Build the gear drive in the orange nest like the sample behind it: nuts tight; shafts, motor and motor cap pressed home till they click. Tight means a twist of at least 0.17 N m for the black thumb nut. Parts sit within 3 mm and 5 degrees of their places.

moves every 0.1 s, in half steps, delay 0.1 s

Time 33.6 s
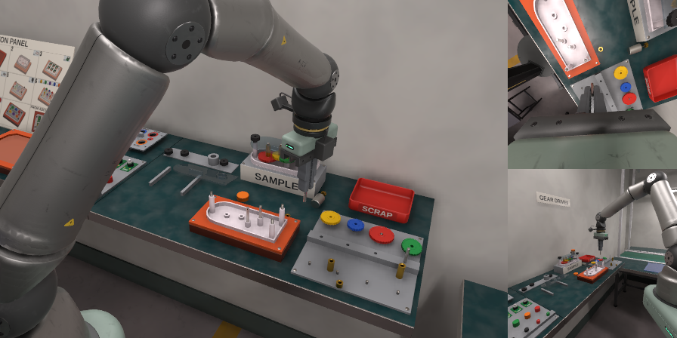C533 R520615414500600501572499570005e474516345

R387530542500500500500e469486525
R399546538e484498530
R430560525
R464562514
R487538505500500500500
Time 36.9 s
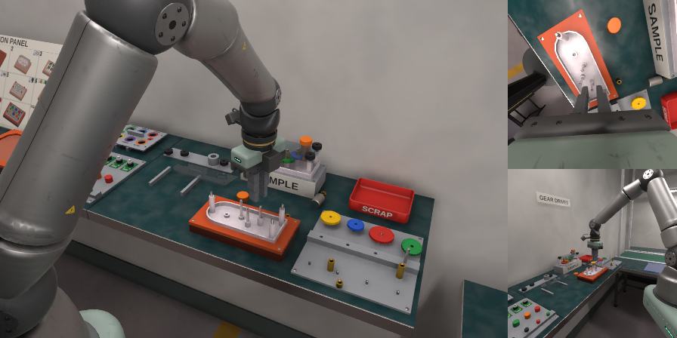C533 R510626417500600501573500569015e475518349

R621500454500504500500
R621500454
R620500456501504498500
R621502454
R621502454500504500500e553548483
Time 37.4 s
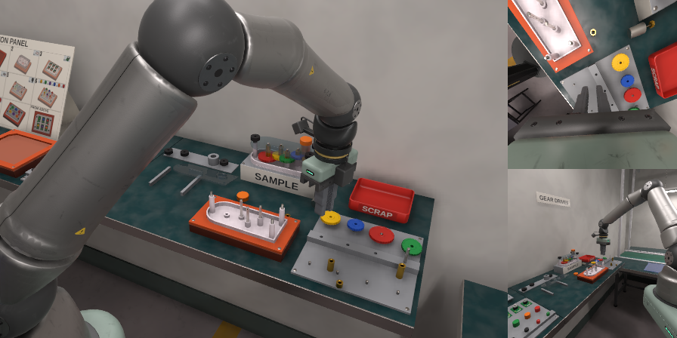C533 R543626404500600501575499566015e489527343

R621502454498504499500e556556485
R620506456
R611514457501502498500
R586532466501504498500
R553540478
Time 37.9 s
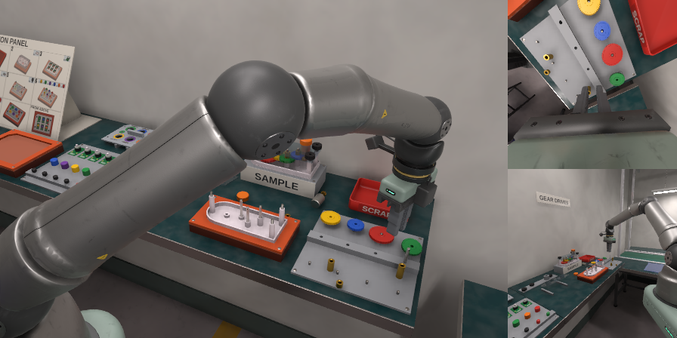C533 R574629392500600501577500564015e504544341

R524526492
R507508500
hold
hold
R500516500
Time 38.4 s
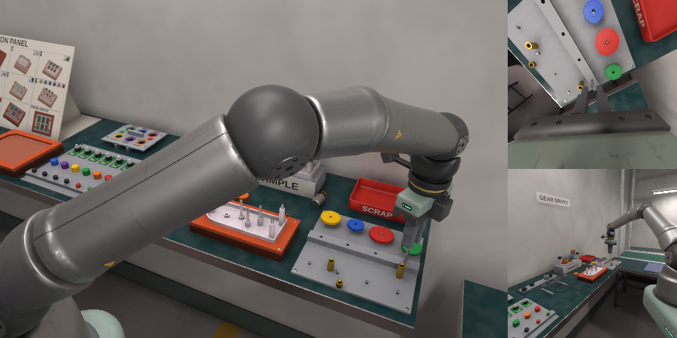C533 R577633391500600501577499564015e506548341

R500530500
R499534502
R497528501
R500518500
R500512500
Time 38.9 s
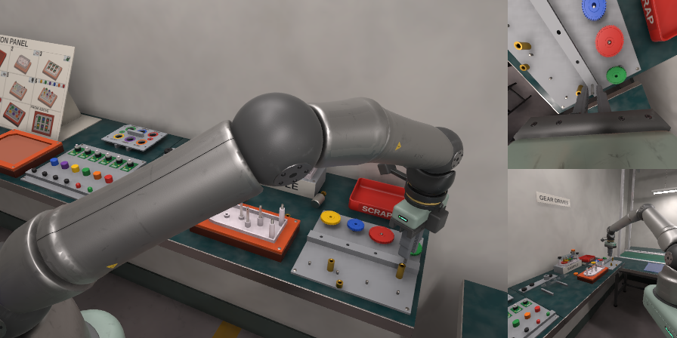C533 R577640391500600501577499564015e507550342

R500506500
hold
R500500500500500500485
hold
hold
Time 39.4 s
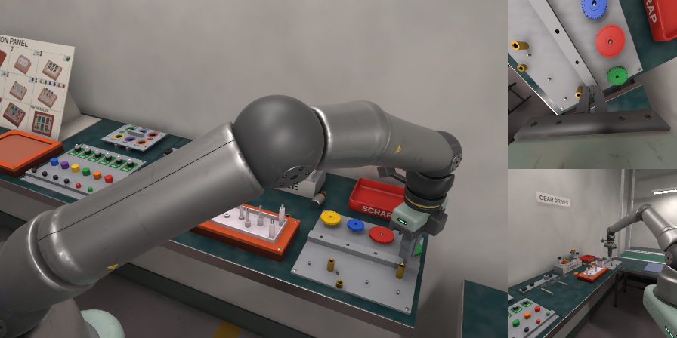C533 R577641391500600501577499564005e507551342

hold
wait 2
R500480500
R500456500
R494422501
R484398506
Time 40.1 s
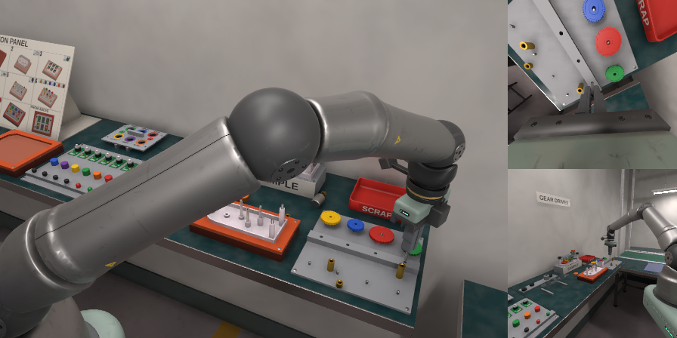C533 R576631391500600501577499564005e505546342

R454400517
R422424529e450432492
R398458537e444434493
R385488540e442440499
R379500546499500502500e442446507
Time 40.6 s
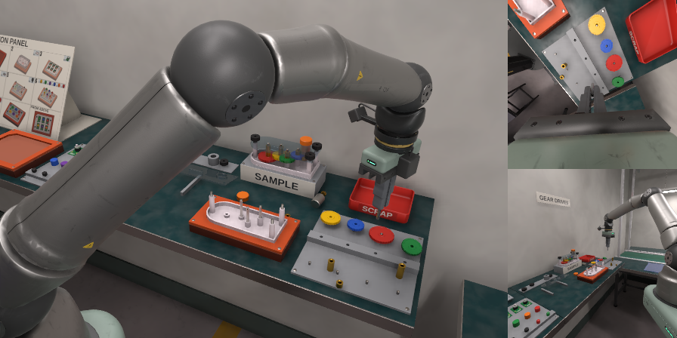C533 R554615400501600501577499564005e490528341

R376500546e443450509
R378500545
R379500543
R378500545
R379500543
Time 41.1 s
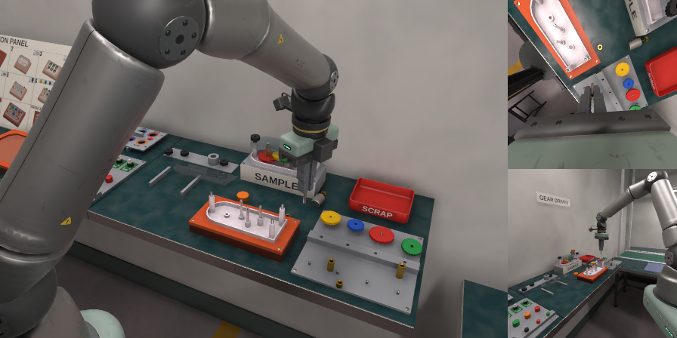C533 R520615412500600501577499564005e474516345

R379500543
R380504544e459482518
R390524541e476494525
R407548533499500502500e493504532
R441564523e511514534
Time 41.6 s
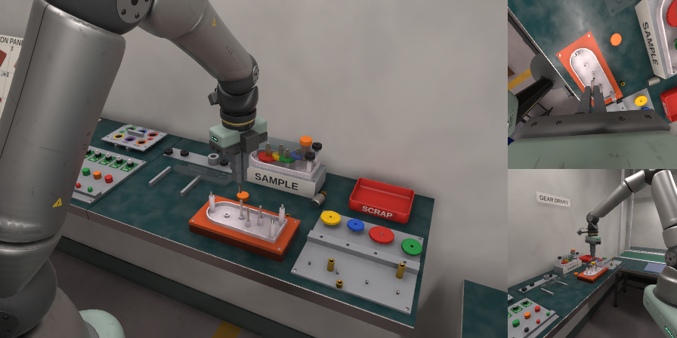C533 R489620424500600500577500564005e465513351

R476568510e523520530
R494544501e518514517
Re507504505
hold
hold
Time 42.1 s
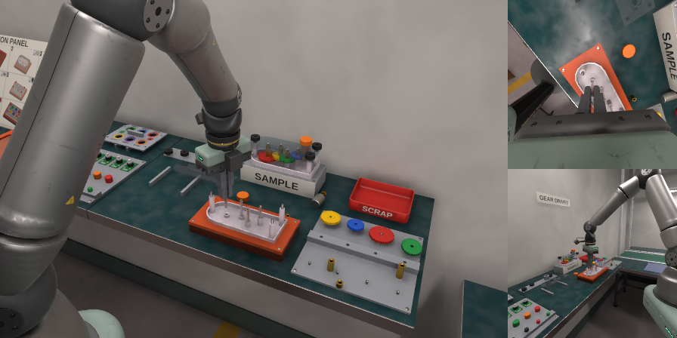C533 R486630425500600500577500564005e468515356

R500516500
R500528500502500501500
R502526501
R501516498
R500512500
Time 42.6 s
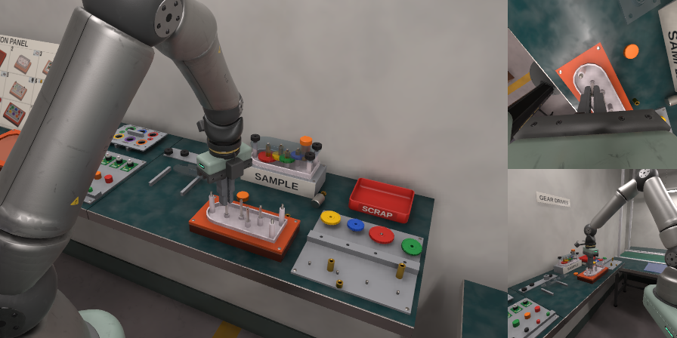C533 R486635425499600501577500564005e470517357

R500510500
R500510500
R500514500
R500516500
hold
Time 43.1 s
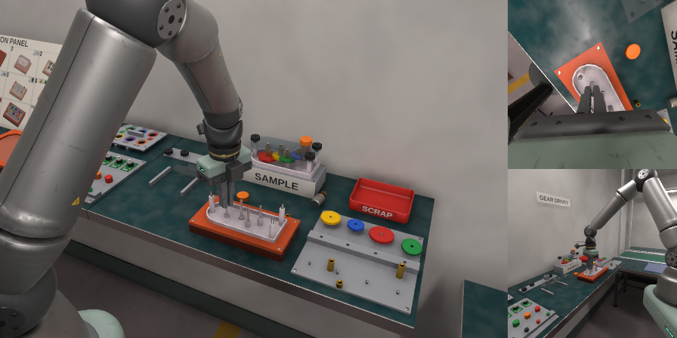C533 R486636425500600501577500564005e471518358

hold
R500508500
R500502500500500500510
hold
R500496500
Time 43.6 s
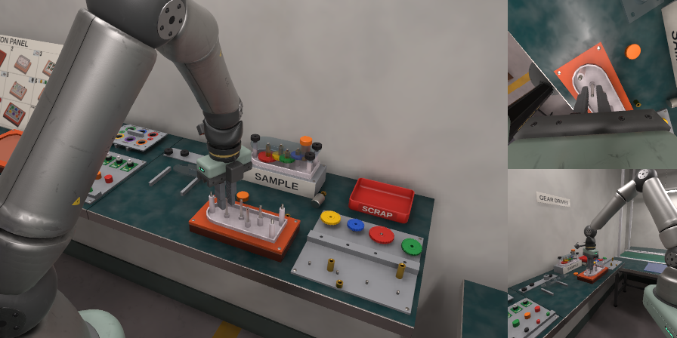C533 R486636425499600501577500564015e471518358

R500474500
R508456498500502500540
R545454494500508500540
R587464489500516500518
R615480484500520500500e540520484
